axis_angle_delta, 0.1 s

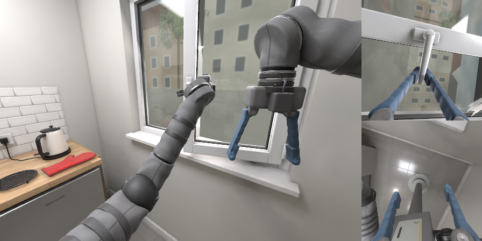R 426 -144 1306, 0 0 -100, 0 -100 0, 124. L 798 -31 1469, 98 -16 12, -12 3 99, 8. Camera 114 12 1475, 96 12 -27, 13 -99 0

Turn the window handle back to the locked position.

right position: -0.1 0.0 0.0; rotation: -0.51 -0.86 0.08 0.1
left position: -2.2 0.0 0.2; rotation: 0.31 0.61 0.73 2.7; gripper: 0.0
